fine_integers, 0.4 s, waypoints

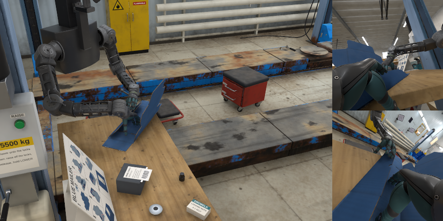R 551 -126 835, 7 3 -100, -22 98 1, 96, tips 16 -8 123, 21 106 124, 4 107 125, -12 107 122. L 408 12 841, 25 -78 -58, -63 32 -71, 96, tips 15 12 123, 21 -104 125, 4 -106 125, -12 -107 122. Base. Camera 1614 -1296 1879, -49 71 -51, 82 57 1
55132,-12568,83527,-3385,30470,285,9600,1577,-796,12288,2130,10554,12421,402,10663,12476,-1247,10732,12163,40757,1154,84131,10947,-24720,13912,9600,1509,1224,12300,2076,-10409,12475,423,-10621,12505,-1247,-10670,12176,0,0,0

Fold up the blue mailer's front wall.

54481,-12408,82192,-3445,30597,-224,9482,1639,-808,12304,2127,10549,12423,532,11126,12544,-1243,10729,12166,36975,3654,84645,11024,-24617,13842,9600,1502,1197,12309,2081,-10593,12389,452,-10754,12520,-1448,-10438,12255,-24,2,3
